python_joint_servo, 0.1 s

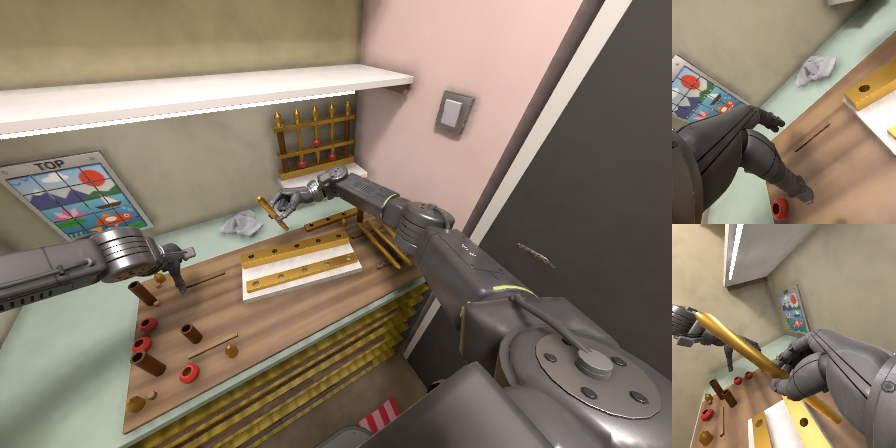R joints 69 30 -68 46 147 -71 -25, 615 -110 203, -47 77 -43, 79 59 18, 11, tips 13 28 104, 20 51 105, 5 51 104, -9 35 47, -18 35 43. L joints 107 36 -122 102 59 -54 82, 584 140 145, 0 0 -100, -100 0 0, 81, tips 13 11 103, 20 -89 104, 5 -90 105, -8 -34 56, -18 -33 50. Torso joints 734. Base. Camera 130 -39 591, 66 -34 -67, -46 -89 0
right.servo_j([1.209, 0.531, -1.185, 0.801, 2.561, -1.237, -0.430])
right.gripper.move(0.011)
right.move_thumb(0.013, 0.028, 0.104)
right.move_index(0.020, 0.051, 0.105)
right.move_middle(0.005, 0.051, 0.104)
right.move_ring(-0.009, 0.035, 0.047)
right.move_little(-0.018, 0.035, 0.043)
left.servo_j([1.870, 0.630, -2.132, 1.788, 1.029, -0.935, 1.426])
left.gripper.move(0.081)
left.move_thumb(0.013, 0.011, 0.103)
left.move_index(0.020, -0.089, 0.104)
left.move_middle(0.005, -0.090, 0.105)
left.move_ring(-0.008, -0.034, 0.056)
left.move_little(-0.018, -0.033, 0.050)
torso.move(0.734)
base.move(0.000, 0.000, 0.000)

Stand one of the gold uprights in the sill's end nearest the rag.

right.servo_j([1.122, 0.452, -1.049, 0.817, 2.524, -1.128, -0.262])
right.gripper.move(0.000)
right.move_thumb(0.014, 0.040, 0.100)
right.move_index(0.019, 0.044, 0.102)
right.move_middle(0.005, 0.046, 0.102)
right.move_little(-0.018, 0.034, 0.043)
left.move_thumb(0.013, 0.010, 0.103)
left.move_little(-0.018, -0.033, 0.051)
